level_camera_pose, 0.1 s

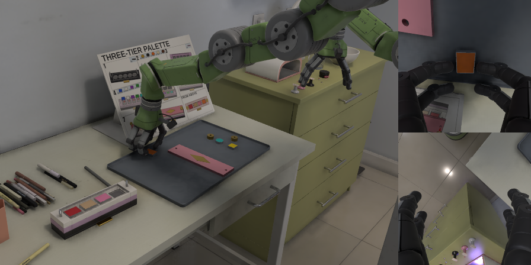R 442 492 1425, 0 100 0, -100 0 -2, 126, tips 18 -74 147, 18 74 147, -18 74 147, -18 -74 147. L -122 682 1250, -10 99 5, -50 0 -86, 30, tips 18 23 131, 18 -23 131, -18 -23 131, -18 23 131. Base. Camera 695, 3 44 90, 100 -6 0
R611623606500600500400500498126t500500500i500500500m500500500r500500500 L469671562490599505450500414030t500500500i500500500m500500500r500500500 B500500500

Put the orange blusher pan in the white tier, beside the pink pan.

L469671562490599506450500414030
